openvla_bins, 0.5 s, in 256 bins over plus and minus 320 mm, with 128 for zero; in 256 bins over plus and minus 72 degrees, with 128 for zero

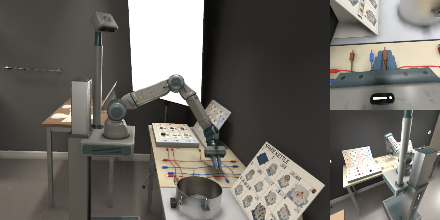R 283 309 1461, 7 80 -60, -99 -3 -16, 11. Base. Camera 683, 7 -97 -23

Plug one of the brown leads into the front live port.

119 75 150 152 171 136 0 128 128 128
